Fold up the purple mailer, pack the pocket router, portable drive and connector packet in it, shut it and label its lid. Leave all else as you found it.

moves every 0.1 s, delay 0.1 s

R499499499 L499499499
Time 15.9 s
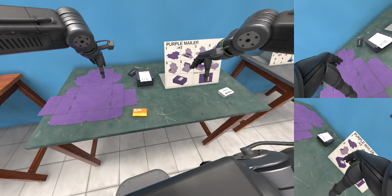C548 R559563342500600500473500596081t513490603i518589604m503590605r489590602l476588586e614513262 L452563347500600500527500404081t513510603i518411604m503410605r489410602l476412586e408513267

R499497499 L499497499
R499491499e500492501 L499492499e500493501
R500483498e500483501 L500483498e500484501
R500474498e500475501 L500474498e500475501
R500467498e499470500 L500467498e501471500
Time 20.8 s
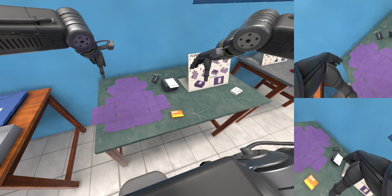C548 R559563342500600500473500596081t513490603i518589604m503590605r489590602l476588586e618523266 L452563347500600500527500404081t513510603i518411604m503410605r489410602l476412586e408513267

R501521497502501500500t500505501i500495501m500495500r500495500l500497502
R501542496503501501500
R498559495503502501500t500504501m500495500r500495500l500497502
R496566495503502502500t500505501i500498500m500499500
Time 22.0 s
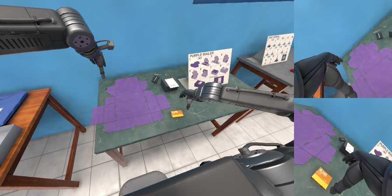C548 R556618342498600502483498599076t513495605i518584605m503584605r490584602l476584588e622560275 L452563347500600500527500404081t513510603i518411604m503410605r489410602l476412586e408513267

R493548503
hold
hold
hold
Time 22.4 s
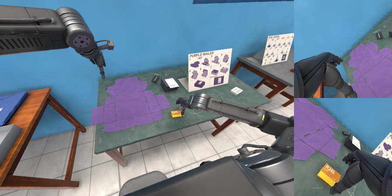C548 R554630343499600500487500599076t513495605i518584605m503584605r490584602l476584588e619575275 L452563347500600500527500404081t513510603i518411604m503410605r489410602l476412586e408513267

hold
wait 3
R500498498
hold
hold
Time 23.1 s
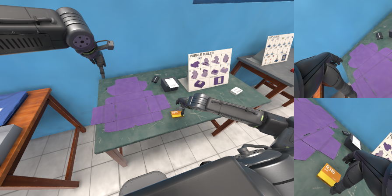C548 R555630343500600500487500599076t513495605i518584605m503584605r490584602l476584588e619575275 L452563347500600500527500404081t513510603i518411604m503410605r489410602l476412586e408513267

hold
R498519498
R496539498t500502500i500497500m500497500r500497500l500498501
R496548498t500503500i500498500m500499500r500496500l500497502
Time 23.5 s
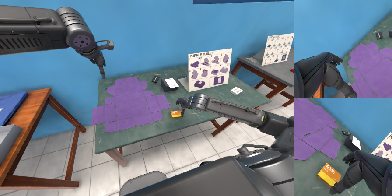C548 R554635342500600500487500599076t513495605i518583605m503584605r490584602l476584588e619578275 L452563347500600500527500404081t513510603i518411604m503410605r489410602l476412586e408513267

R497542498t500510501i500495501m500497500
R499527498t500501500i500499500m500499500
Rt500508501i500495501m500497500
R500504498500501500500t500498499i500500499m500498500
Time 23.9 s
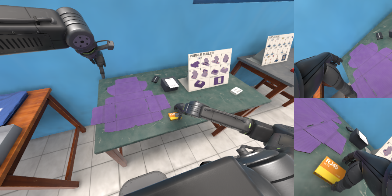C548 R554646342500600500487500599067t513501605i518580606m503581605r490580602l477580590e616585274 L452563347500600500527500404081t513510603i518411604m503410605r489410602l476412586e408513267

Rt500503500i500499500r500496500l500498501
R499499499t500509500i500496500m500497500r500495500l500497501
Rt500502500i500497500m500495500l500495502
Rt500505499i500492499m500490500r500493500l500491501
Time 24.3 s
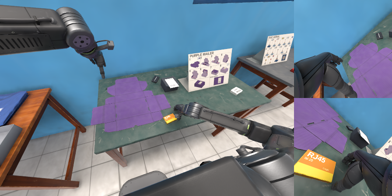C548 R554646342499600500488500599057t513507605i518576606m503578605r490576602l477577591e616586274 L452563347500600500527500404081t513510603i518411604m503410605r489410602l476412586e408513267

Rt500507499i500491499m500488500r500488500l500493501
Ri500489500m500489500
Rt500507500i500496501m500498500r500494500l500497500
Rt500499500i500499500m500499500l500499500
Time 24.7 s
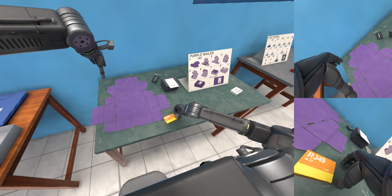C548 R554646342499600500488500599041t513513604i518566605m503566605r490565602l477570592e616586274 L452563347500600500527500404081t513510603i518411604m503410605r489410602l476412586e408513267

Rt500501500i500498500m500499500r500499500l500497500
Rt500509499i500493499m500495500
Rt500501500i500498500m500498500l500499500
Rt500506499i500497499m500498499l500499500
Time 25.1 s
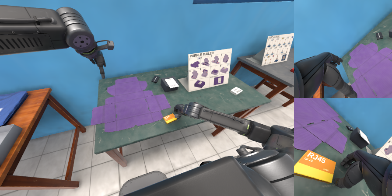C548 R554646342499600500488500599033t513517604i518562605m504564605r490564602l477567592e616586274 L452563347500600500527500404081t513510603i518411604m503410605r489410602l476412586e408513267

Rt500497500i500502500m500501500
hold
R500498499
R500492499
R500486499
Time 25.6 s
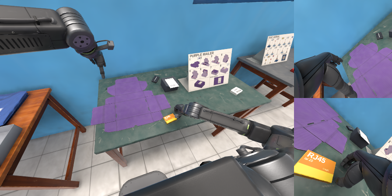C548 R554646342499600500488500599035t513516604i518563605m504564605r490564602l477566592e616585274 L452563347500600500527500404081t513510603i518411604m503410605r489410602l476412586e408513267

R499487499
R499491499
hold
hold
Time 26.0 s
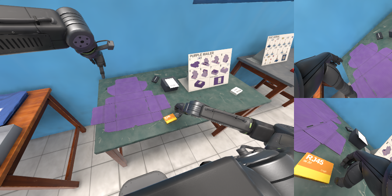C548 R554643342500600500488500599036t513516604i518563605m504564605r490564602l477566592e617584274 L452563347500600500527500404081t513510603i518411604m503410605r489410602l476412586e408513267

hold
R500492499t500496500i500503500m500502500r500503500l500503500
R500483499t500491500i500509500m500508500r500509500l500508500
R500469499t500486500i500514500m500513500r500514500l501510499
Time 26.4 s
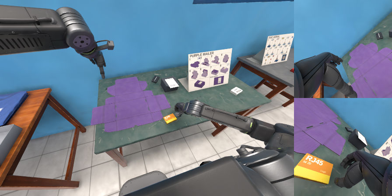C548 R554640342499600500488500599045t513511604i518569605m503569605r490569602l476572592e617582274 L452563347500600500527500404081t513510603i518411604m503410605r489410602l476412586e408513267

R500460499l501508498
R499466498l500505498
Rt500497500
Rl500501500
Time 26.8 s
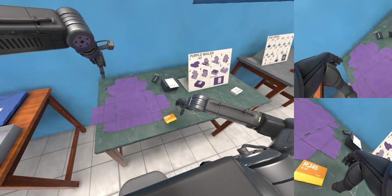C548 R554630342500600500488500599064t513501604i518578605m503577605r490578602l477578590e619576276 L452563347500600500527500404081t513510603i518411604m503410605r489410602l476412586e408513267

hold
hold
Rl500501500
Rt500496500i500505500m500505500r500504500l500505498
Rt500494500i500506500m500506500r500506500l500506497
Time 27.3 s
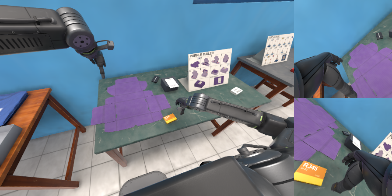C548 R554630342499600500488500599064t513501604i518578605m503577605r490578602l477578590e619576276 L452563347500600500527500404081t513510603i518411604m503410605r489410602l476412586e408513267

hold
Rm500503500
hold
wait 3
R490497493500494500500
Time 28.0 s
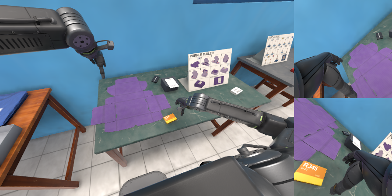C548 R554630342500600500488500599076t513495604i518584605m503584605r490584602l477582589e619576276 L452563347500600500527500404081t513510603i518411604m503410605r489410602l476412586e408513267

R481496487500488500500
R474494482500483500500
R471494480500481500500
R472498480500481500500
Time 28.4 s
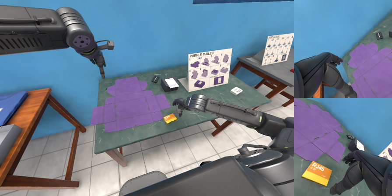C548 R547629338500600500473500596076t513495604i518584605m503584605r490584602l477582589e618577276 L452563347500600500527500404081t513510603i518411604m503410605r489410602l476412586e408513267

R475503482500483500500
R483505487500488500500
hold
R496501497
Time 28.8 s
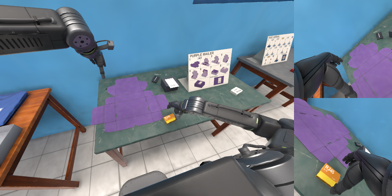C548 R541630333500600500459500591076t513495604i518584605m503584605r490584602l477582589e617580276 L452563347500600500527500404081t513510603i518411604m503410605r489410602l476412586e408513267

hold
R499499499
hold
R499510498
R499530498
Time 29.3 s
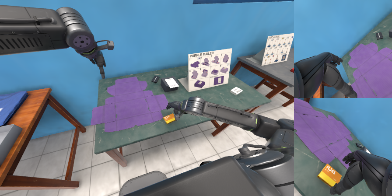C548 R540631333500600500458500591076t513495604i518584605m503584605r490584602l477582589e617580276 L452563347500600500527500404081t513510603i518411604m503410605r489410602l476412586e408513267

R499544498t500503500i500498500r500496500l499499500
R500546498t500508501i500496501m500498500
R500535498t500503500i500497500r500499500
R500520498t500505501i500497501m500499500r500499500
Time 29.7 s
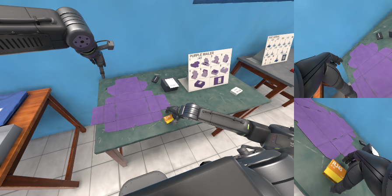C548 R540644333500600500458500591069t513500605i518581606m503583605r490581602l477578590e615587274 L452563347500600500527500404081t513510603i518411604m503410605r489410602l476412586e408513267

Rt500512501i500493501m500497500
Rt500502500i500499500m500499500
Rt500506500i500498500m500498500r500495500l500499500
Rt500495499i500503499m500498500r500498500l500497501
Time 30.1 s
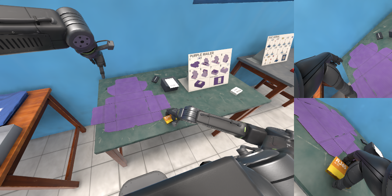C548 R540646333500600500458500591061t513506605i518577606m503581605r490578602l477576591e614589274 L452563347500600500527500404081t513510603i518411604m503410605r489410602l476412586e408513267

Rt500502499i500496499m500493500r500493500l500492501
Rt500507499i500491499m500488500r500490500l499496500
Rt500510500i500489500m500488500r500488500l499498499
Rt500504500i500495500m500489500r500495500
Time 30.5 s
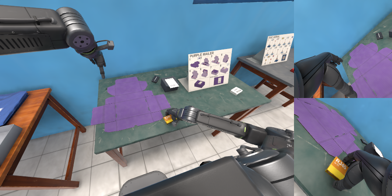C548 R540646333500600500458500591048t513510604i518570605m503570605r490570602l477569593e614589274 L452563347500600500527500404081t513510603i518411604m503410605r489410602l476412586e408513267

Rt500499500i500499500m500495500r500501500
Rt500508500i500497500m500500499r500499500l500497499
Rt501519497i500492499m500499499r500498500
Rt501526495i500488499m500497499
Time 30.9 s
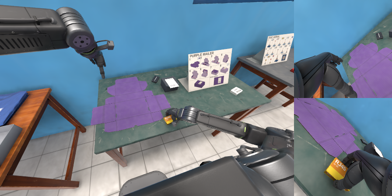C548 R540646333500600500458500591046t513510605i518569605m503569605r490569602l477567591e614589274 L452563347500600500527500404081t513510603i518411604m503410605r489410602l476412586e408513267

Rt501523495m500494499r500497499
Rt501523495i500486498m500492499r500496499l500498500
R499495499i500485498
R499489499
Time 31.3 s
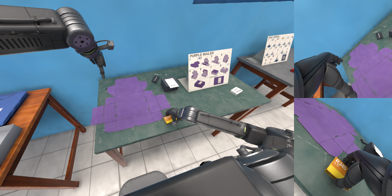C548 R540646333500600500458500591044t513512604i518569605m503569605r489569602l477565591e614588274 L452563347500600500527500404081t513510603i518411604m503410605r489410602l476412586e408513267

R499486499t500522495
R500489499
hold
hold
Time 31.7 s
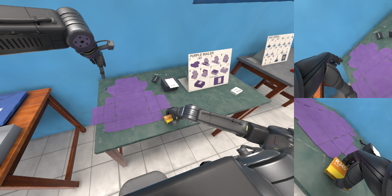C548 R540643333500600500458500591044t513512604i518569605m503569605r489569602l477565591e615587274 L452563347500600500527500404081t513510603i518411604m503410605r489410602l476412586e408513267

hold
hold
R522499506502504501500
R544500512503507502500
R562500517503509502500
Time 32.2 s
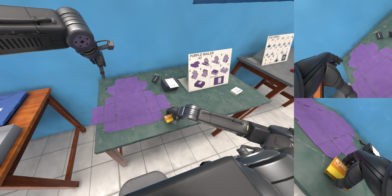C548 R546643335499600501461498592044t513512604i518569605m503569605r489568602l477565591e618582273 L452563347500600500527500404081t513510603i518411604m503410605r489410602l476412586e408513267

R566500518501509501500
R561500517499508499500
R552500515498507498500
R535505510498504498500
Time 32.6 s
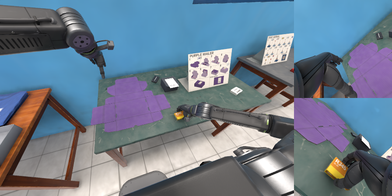C548 R563643340498600502469498595044t513512604i518569605m503569605r489568602l477565591e622565273 L452563347500600500527500404081t513510603i518411604m503410605r489410602l476412586e408513267

R518509505t500517497i499490499m500495499r500497500
R506509501t500506500i500497500m500498500r500499500
Rt500499500i500501500m500501500r500501500l500501500
R500502499t500499500r500502500l500502500
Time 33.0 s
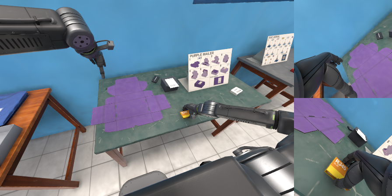C548 R570646342499600500471500596046t513511605i518569605m503569605r489569602l477565591e623565272 L452563347500600500527500404081t513510603i518411604m503410605r489410602l476412586e408513267

Rt500499500i500502500m500502500r500503500l500503500
Rt500499500i500502500m500503500r500503500l500503500
Rt500494500i500506500m500506500r500506500l500507500
Rt500491500i500508500m500508500r500508500l500512499
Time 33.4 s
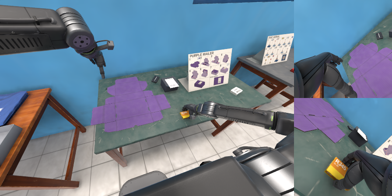C548 R570646342499600500472500596055t513506605i518574605m503574605r489574602l477571592e623565272 L452563347500600500527500404081t513510603i518411604m503410605r489410602l476412586e408513267

Ri500506500m500505500r500506500
Rt500496500l500505499
Rl500501500
hold
R500498498
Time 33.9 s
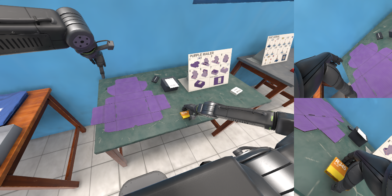C548 R570646342499600500472500596065t513500605i518578605m503578605r489578602l477579590e623565272 L452563347500600500527500404081t513510603i518411604m503410605r489410602l476412586e408513267

R500492498
R500483499
R499469499
R499460499
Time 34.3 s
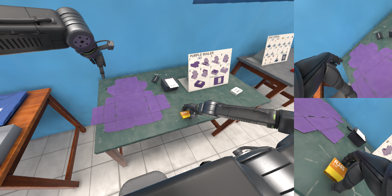C548 R570641342500600500472500596065t513500605i518578605m503578605r489578602l477579590e623560273 L452563347500600500527500404081t513510603i518411604m503410605r489410602l476412586e408513267

R499466498
hold
hold
hold
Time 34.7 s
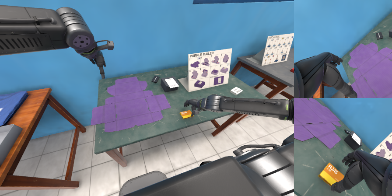C548 R570634342500600500472500596065t513501605i518578605m503578605r489578602l477579590e623550274 L452563347500600500527500404081t513510603i518411604m503410605r489410602l476412586e408513267

hold
hold
R500484499e499489499
R500469499e496471500
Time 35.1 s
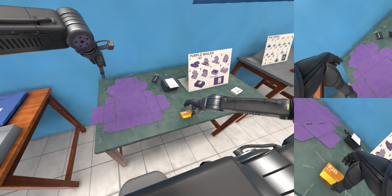C548 R570633342499600500472500596065t513501605i518578605m503578605r489578602l477579590e622549274 L452563347500600500527500404081t513510603i518411604m503410605r489410602l476412586e408513267

R500457499
R499456498
R499468498
R499482498
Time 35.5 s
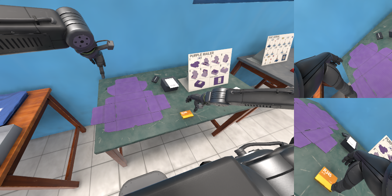C548 R570620342500600500472499596065t513501605i518578605m503578605r489578602l477579590e621536273 L452563347500600500527500404081t513510603i518411604m503410605r489410602l476412586e408513267

hold
hold
hold
hold
